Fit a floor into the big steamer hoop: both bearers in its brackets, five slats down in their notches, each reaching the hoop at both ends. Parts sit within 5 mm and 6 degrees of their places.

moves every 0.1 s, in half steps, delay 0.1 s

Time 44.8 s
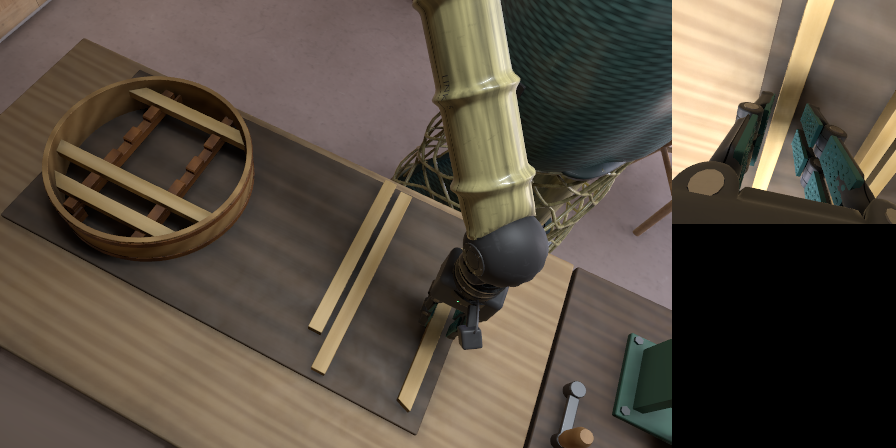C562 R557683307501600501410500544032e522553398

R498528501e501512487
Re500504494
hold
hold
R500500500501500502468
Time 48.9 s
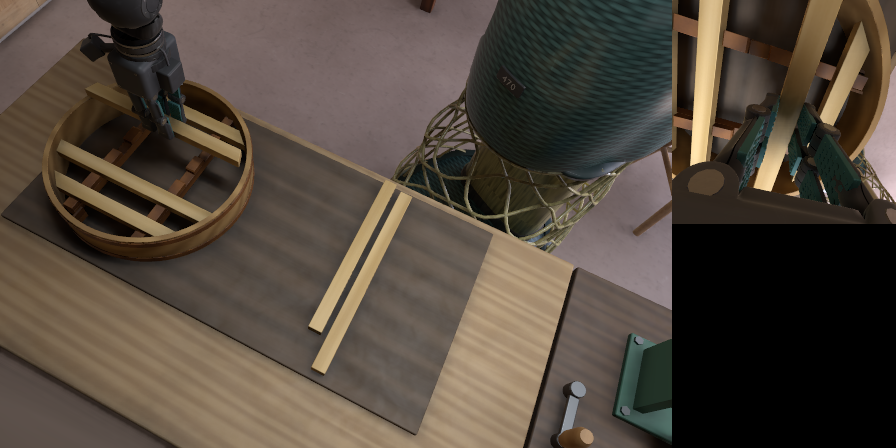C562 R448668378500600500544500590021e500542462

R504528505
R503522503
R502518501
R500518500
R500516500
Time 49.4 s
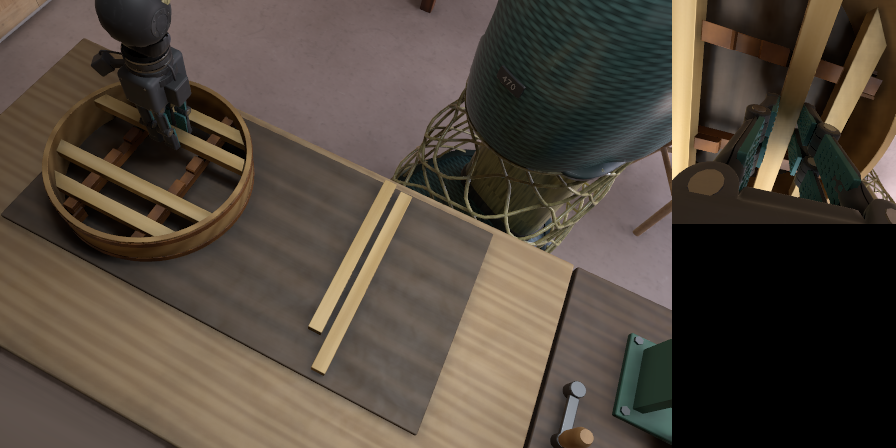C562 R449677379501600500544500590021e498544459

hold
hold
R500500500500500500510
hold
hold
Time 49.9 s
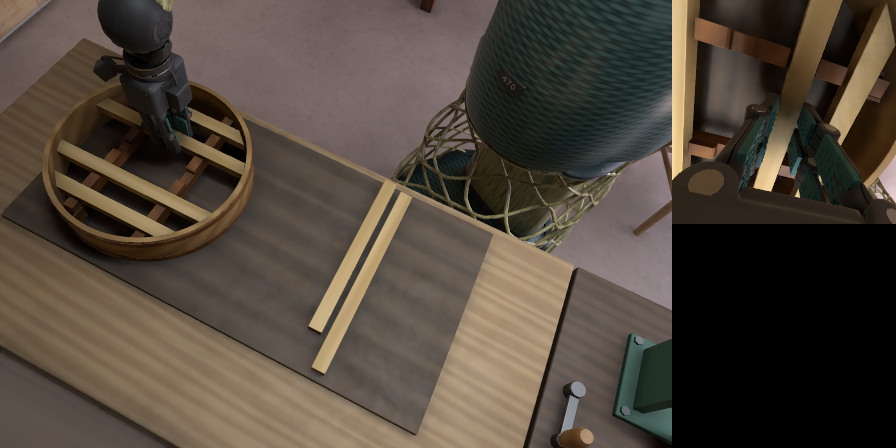C562 R449678379501600500544500590028e498545459

R502500499
R502496499
R505470496e508490512
R516444489500496500482e520480519
R543440475500480500500e525474514
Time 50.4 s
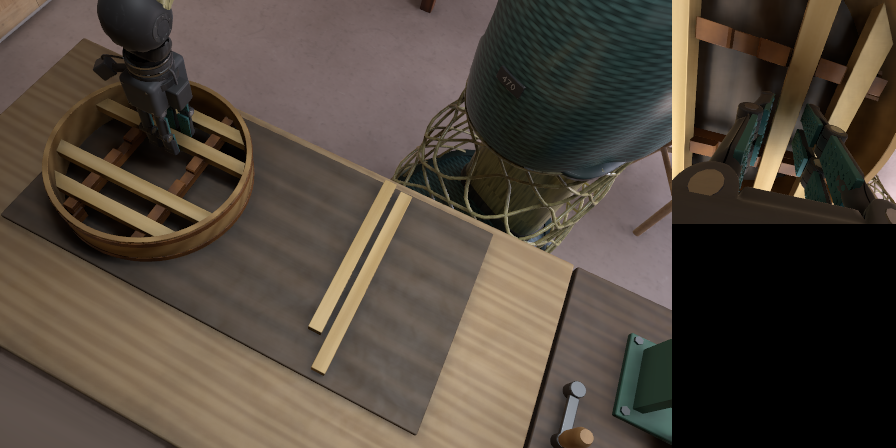C562 R449676378501600500544500590032e498544460

R571452459500464500500e523478506
R584476451500452500500e515486496
R589496448500446500500e506498486
R591504447500444500500e500502479
R593504446500442500500e497504476
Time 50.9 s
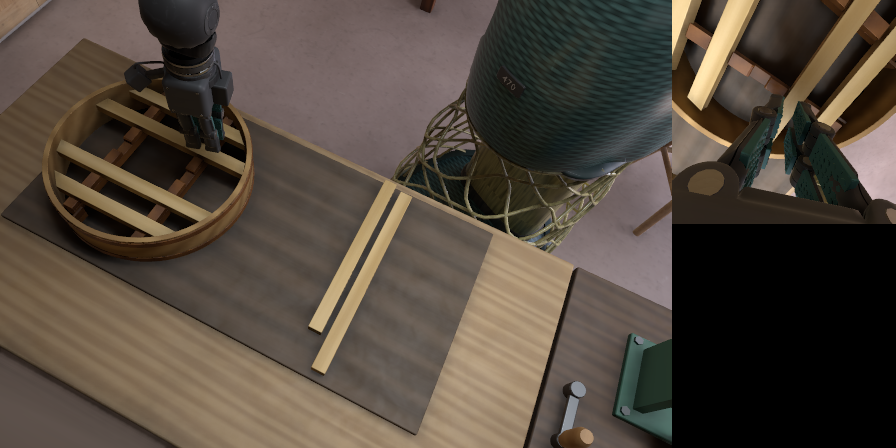C562 R468666368500600500510500599014e504539460

R593506446499442498500e496508472
R591508447499444498500e495510468
R591512447499444498500e494514464
R591514447499444498500e492516459
R591518447499444498500e493518452
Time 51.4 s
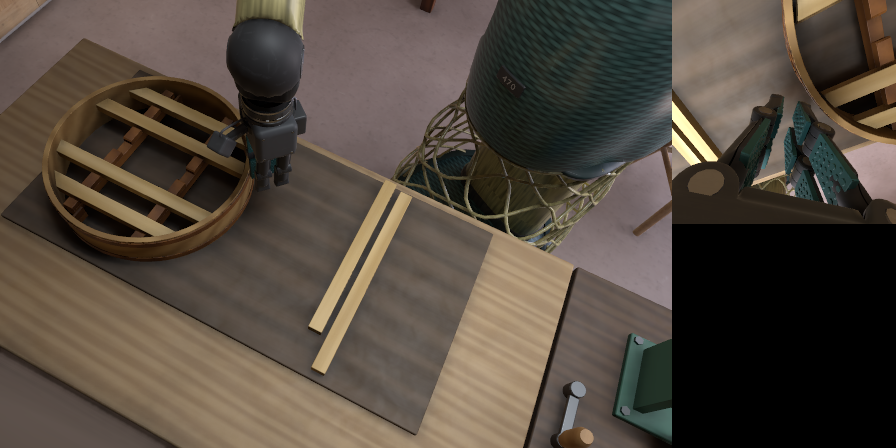C562 R493668354500600500457500590014e504540451

R589522448500444500500e493520448
R589526448500444500500e494524443
R586526451499446498500e496524443
R575522458499458498500e500520448
R561516466499472498500e504514455
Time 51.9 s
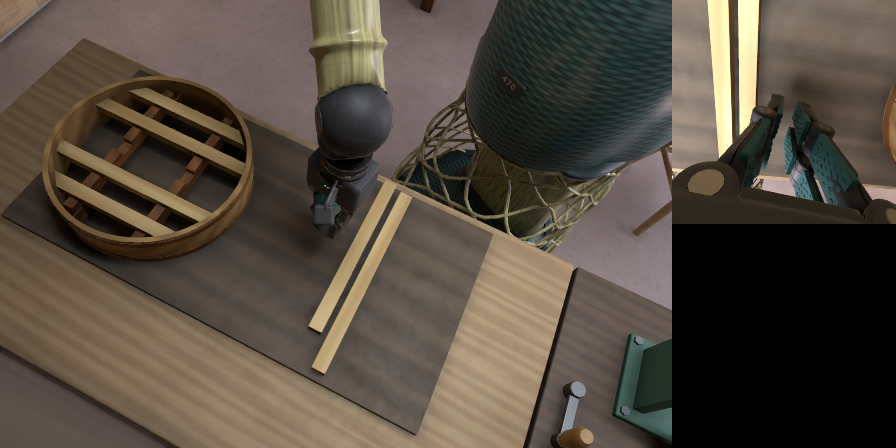C562 R518674340500600501417500555014e503546436

R534510480499486498500e501508475
R510502493e498504494
Re497502503
hold
R500504500498500501486
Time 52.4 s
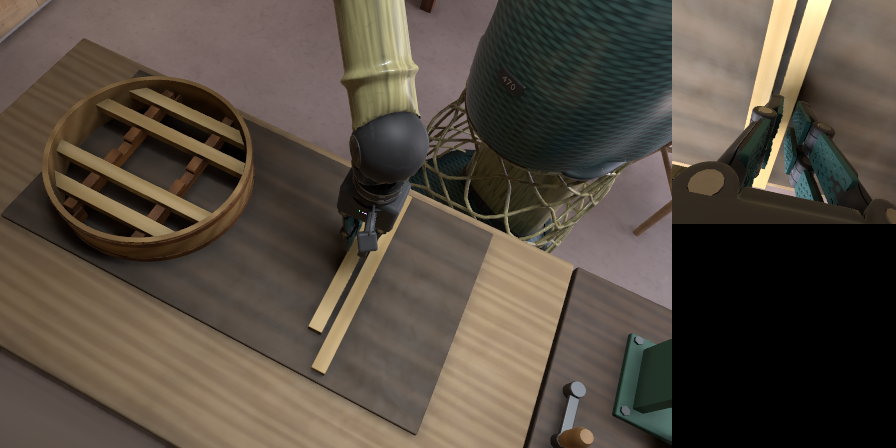C562 R526676335501600501410500543014e504548429

R500518500
R498530501
R500536500
R502534499e495514483
R500524500e496512487
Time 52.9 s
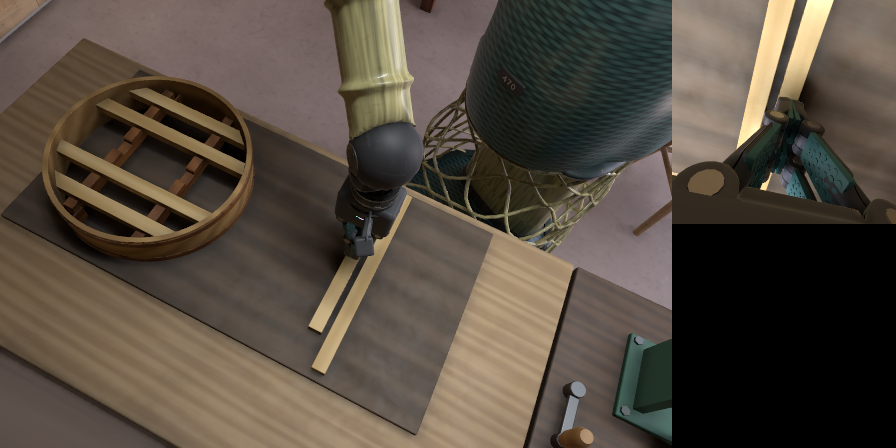C562 R526682335501600500410501543000e503549427

R498514501e498506492
R495506504e496504501
R489506505e495504505
R485506506e494504508
R487502506500500500530e494502508
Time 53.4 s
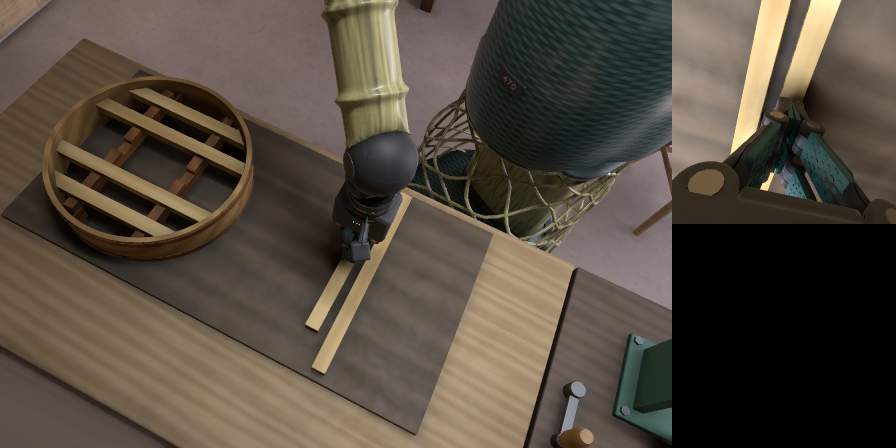C562 R525685336501600500410500543000e502551426

R495486504e499494511
R502472499e504488513
R504476499e505490511
R502490499e501496504
hold
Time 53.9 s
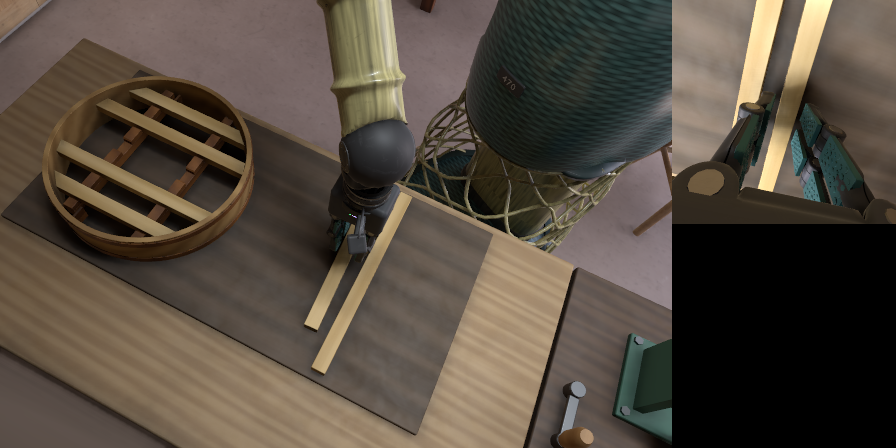C562 R524681336501600500410500543030e502549429

hold
R498514501500494500500
R494528502500490500500
R494532502
R501526502
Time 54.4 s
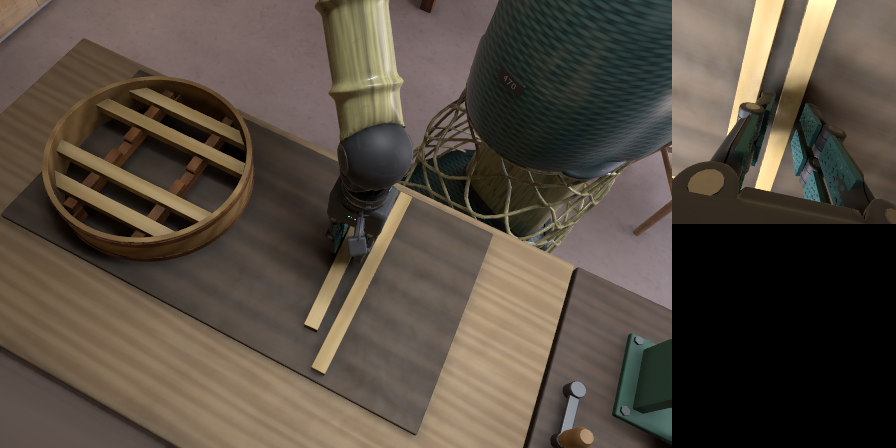C562 R523684336501600501408500540030e501551428

R502514501
hold
hold
R500498500501500502470
hold
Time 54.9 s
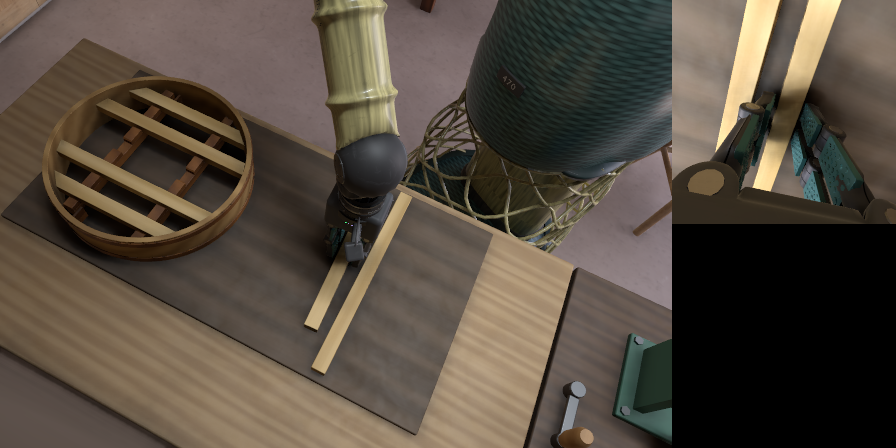C562 R523688337501600501408501539030e501552426

hold
hold
hold
hold
R500472500e495496520
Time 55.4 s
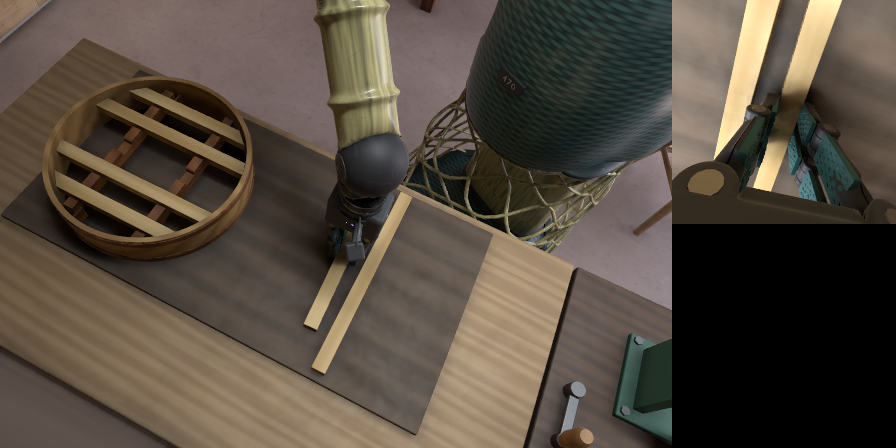C562 R523688337500600501408500539021e501552426

R498440501
R487412506500504500500
R472402512500514500500e507466562
R450424521499532498500
R425456530499546498500
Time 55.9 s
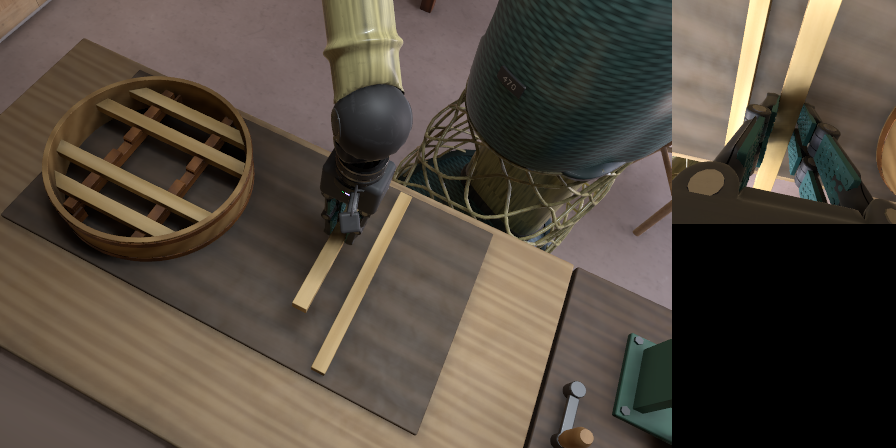C562 R518668338500600500412500547021e502546437

R414482533502554499500
R412496535502556499500e499492532
R410500534501554502500e496496530
R409502537501554502500e499496525
R410504536501554502500e500496521
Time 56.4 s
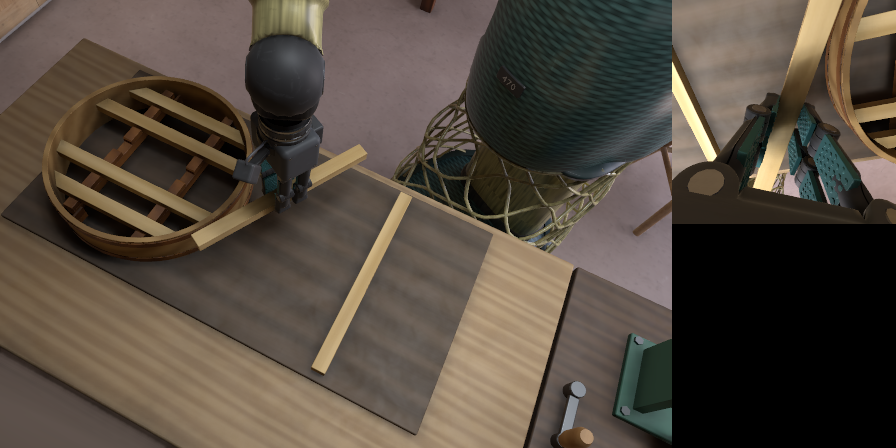C562 R492665349501600500451500587021e502543450

R410504534501554502500
R410504536501554502500
R410502536501556502500
R410502536501556502500e495502510
R412502535500554500500
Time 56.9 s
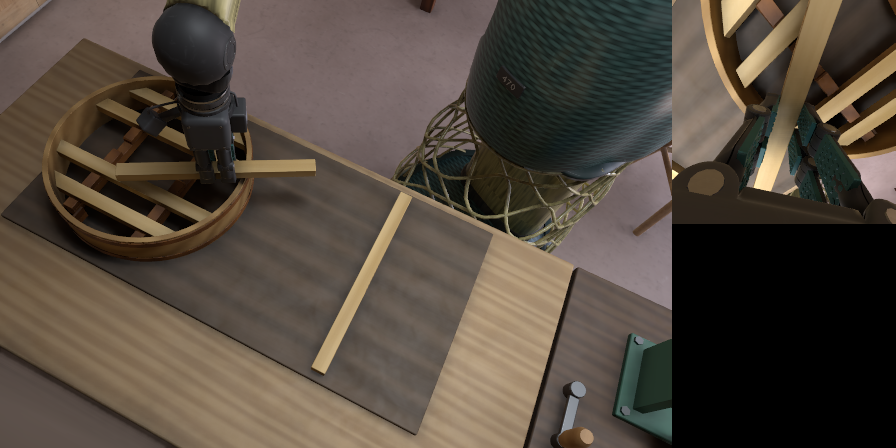C562 R469666357501600500496500600021e501542453

R410504536500554500500
R412502533501552502500
R423500530501540502500e491510498
R440502523501526502500e487512504
R465502514501514502500
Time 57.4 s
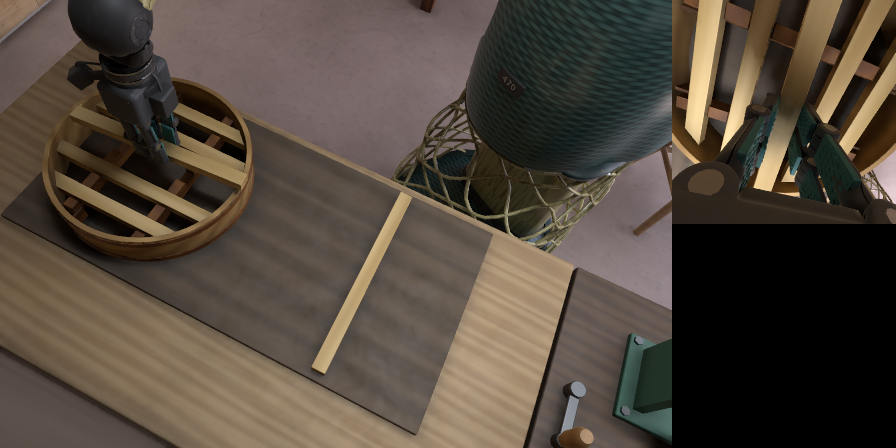C562 R446667366501600500540500591021e498545454

hold
hold
hold
R500520500
R502540499
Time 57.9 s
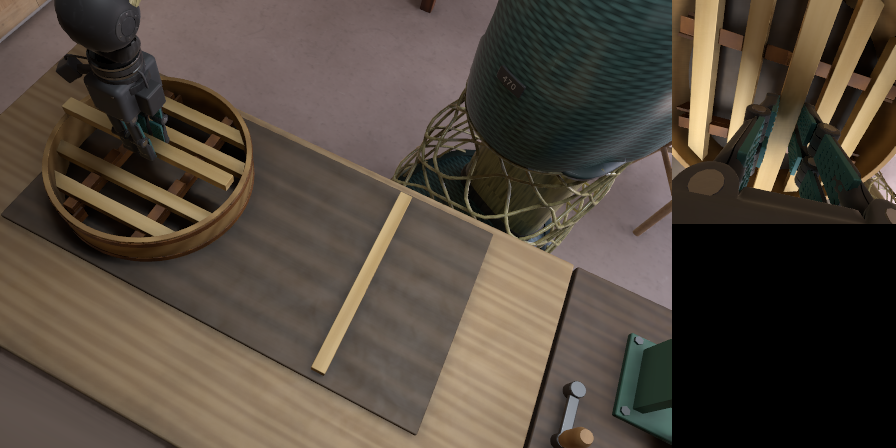C562 R443668367500600500544500590021e497545454

R502542499
R502532499
R502524499
R502520499
R500512500
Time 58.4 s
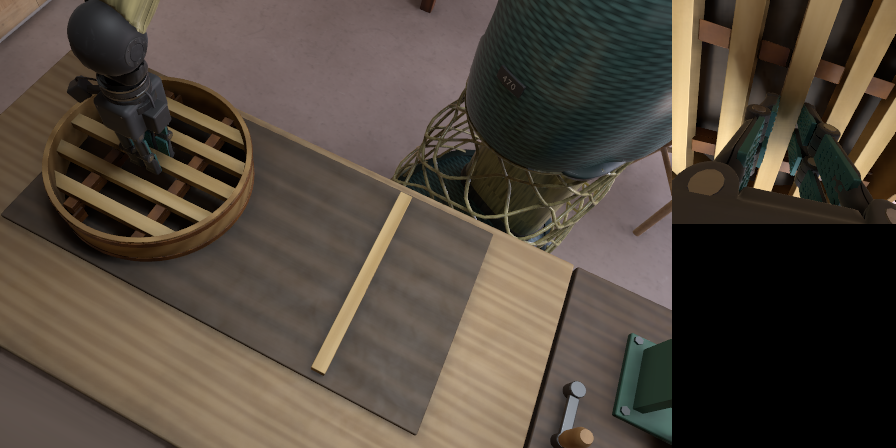C562 R443677367500600500544500590021e495549450

hold
hold
hold
R502500499500500500510
hold
hold
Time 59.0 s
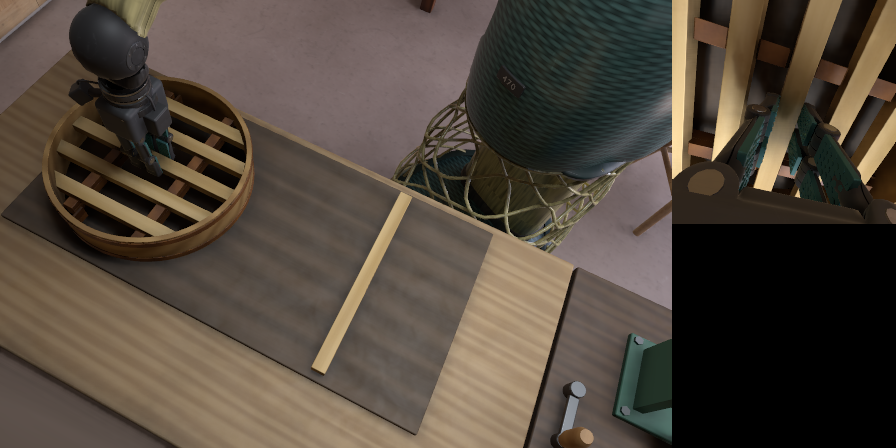C562 R443678367500600500544500590026e495549450

hold
R500486500e501498510
R502464499e507488519
R507440502498500501540e519474524
R516418506500500500540e531462529
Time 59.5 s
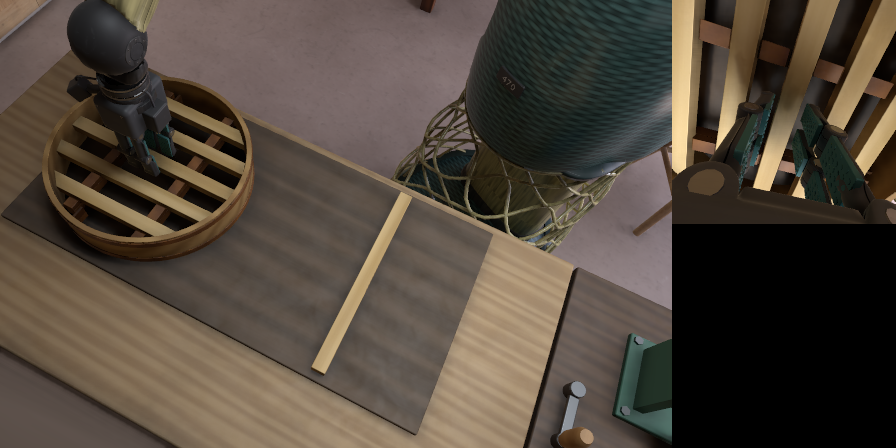C562 R443675367500600500544500590032e495548452

R527406509500500500540e539456535
R537404512500500500528e544454539
R541406513e546456539
R541408513e546460537
R537418512e540466532
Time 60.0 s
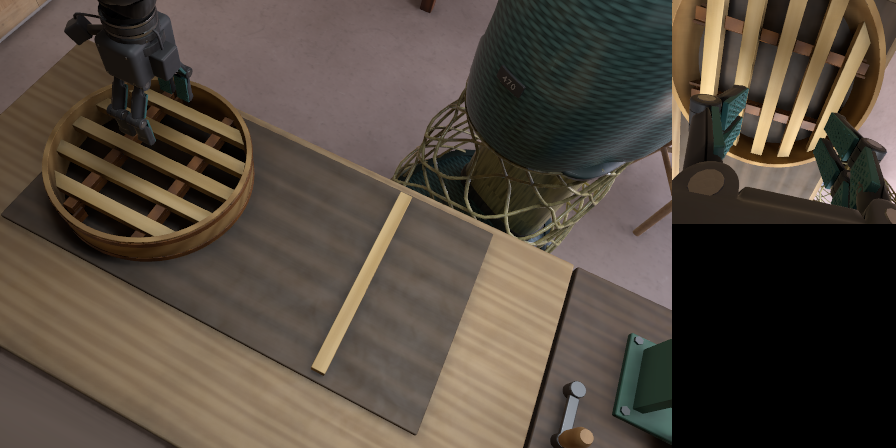C562 R451650370499600499544501590080e506536462

R530436510e532474524
R518462505e518486513
R506486500
R502498499
hold
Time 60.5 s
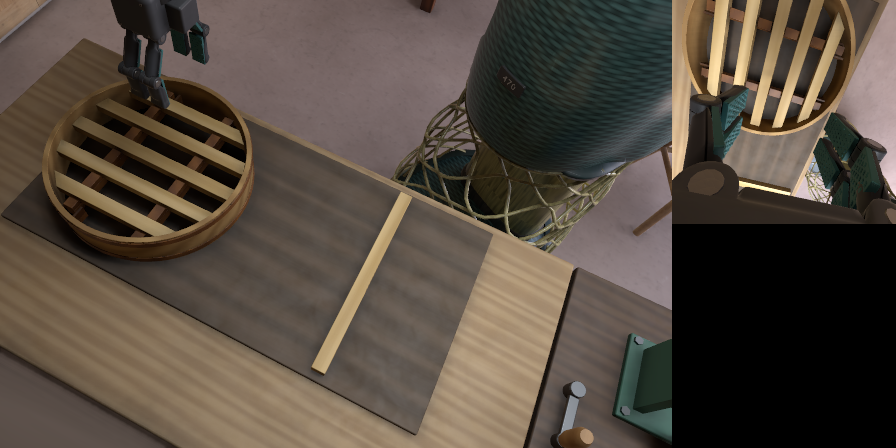C562 R457636372500600499544501590080e514530468

hold
R500498500
hold
hold
hold
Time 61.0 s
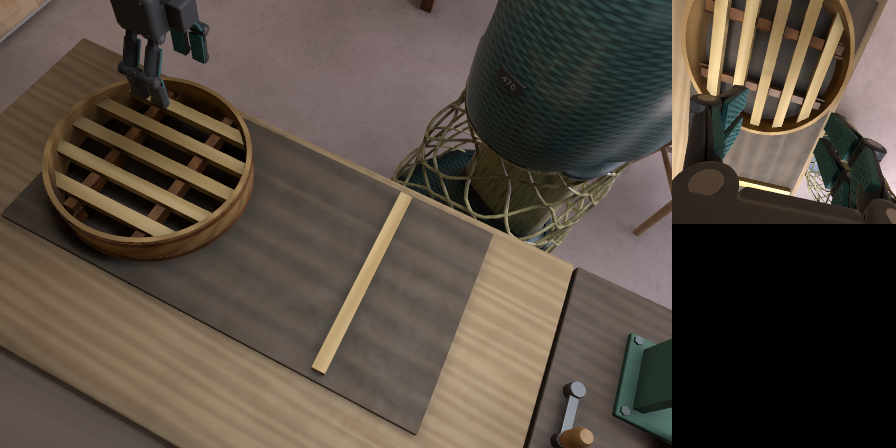C562 R457636372500600500544500590080e514530468

hold
hold
hold
hold
hold
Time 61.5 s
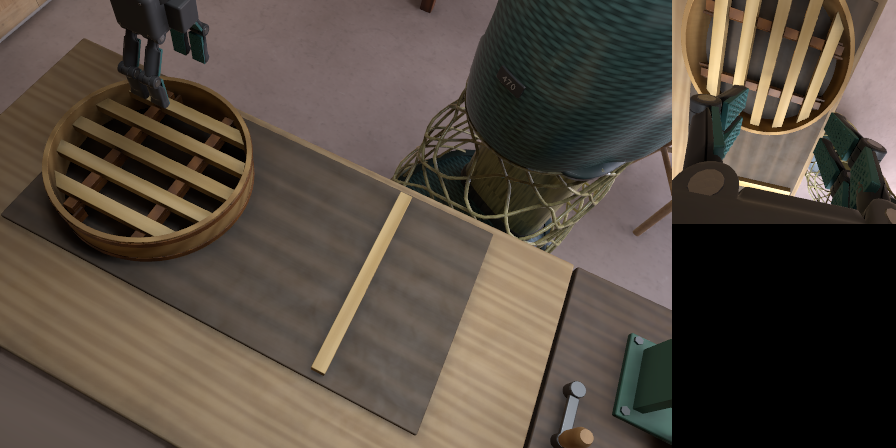C562 R457636372500600500544500590080e514530468

done
